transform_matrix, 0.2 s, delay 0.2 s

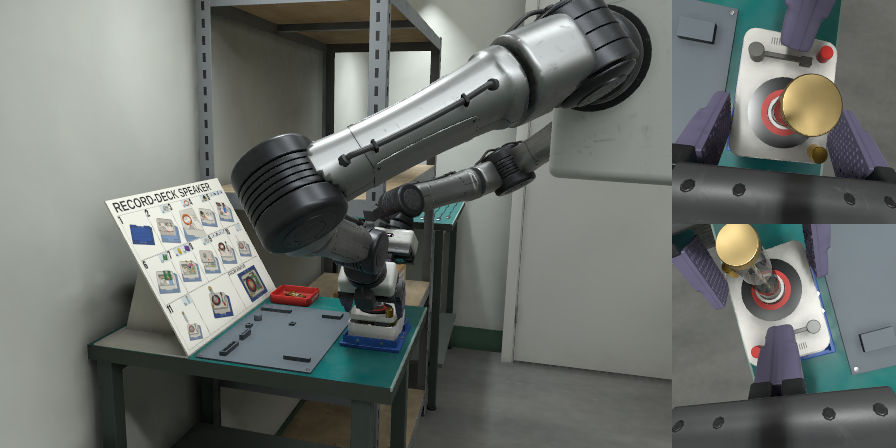R 418 33 95, -14 60 -79, 98 22 0, 0. L 391 103 73, 23 -63 -74, -94 -34 0, 86. Base. Camera -149 964 410, 58 -79 -18, -81 -59 1
right matrix: -0.171 0.975 -0.139 0.418 0.767 0.221 0.603 0.033 0.619 -0.003 -0.786 0.095; gripper: 0.000
left matrix: 0.251 -0.941 0.228 0.391 -0.698 -0.340 -0.630 0.103 0.671 -0.001 -0.742 0.073; gripper: 0.086
base: 0.000 0.000 0.000

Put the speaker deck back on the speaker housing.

right matrix: -0.171 0.975 -0.139 0.417 0.766 0.221 0.603 0.034 0.619 -0.003 -0.785 0.095
left matrix: 0.251 -0.940 0.230 0.392 -0.697 -0.341 -0.631 0.102 0.672 -0.002 -0.741 0.073; gripper: 0.073
